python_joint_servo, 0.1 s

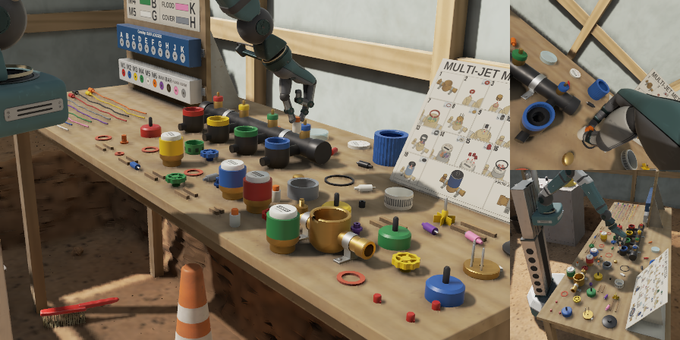R joints 24 43 99 0 0, 630 -241 143, 0 0 -100, 91 -41 0, 1, tips 15 35 124, 16 59 125, 7 45 63. Torso joints 724. Base. Camera -555 -1088 504, 73 60 -32, 63 -77 1
arm.servo_j([0.425, 0.752, 1.735, 0.008, -0.007])
arm.gripper.move(0.001)
arm.move_thumb(0.015, 0.035, 0.124)
arm.move_index(0.016, 0.059, 0.125)
arm.move_middle(0.007, 0.045, 0.063)
torso.move(0.724)
base.move(0.000, 0.000, 0.000)

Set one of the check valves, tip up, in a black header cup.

arm.servo_j([0.328, 0.779, 1.717, -0.001, 0.000])
arm.gripper.move(0.000)
arm.move_thumb(0.017, 0.048, 0.120)
arm.move_index(0.018, 0.047, 0.121)
